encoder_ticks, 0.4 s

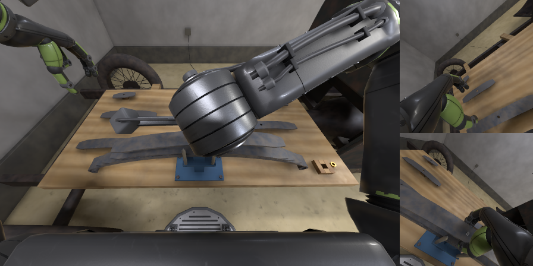R joints 120 14 -84 134 86 -98 118, 297 5 183, 2 -1 -100, 100 2 2, 31, tips 15 24 124, 23 72 125, 6 68 125, -10 43 55, -22 42 51. L joints 116 70 -74 117 88 -96 47, 413 300 281, 0 0 -100, -100 -1 0, 65, tips 15 -7 124, 24 -87 125, 6 -87 125, -10 -40 66, -22 -39 59. Torso joints 305. Base. Head 0 52. Camera 97 2 467, 61 0 -79, 0 -100 0
3411,2205,1090,3567,3032,933,3387,31,15,24,124,23,72,125,6,68,125,-10,43,55,-22,42,51,3364,2839,1201,3377,3053,952,2585,65,15,-7,124,24,-87,125,6,-87,125,-10,-40,66,-22,-39,59,305,0,0,2048,2046,2640

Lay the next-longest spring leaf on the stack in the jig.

3413,2201,1088,3570,3030,929,3405,16,17,37,121,23,67,124,6,61,123,-10,43,55,-22,42,50,3364,2840,1201,3377,3053,952,2585,65,15,-7,124,24,-87,125,6,-87,125,-10,-40,66,-21,-39,59,305,0,0,2048,2045,2640
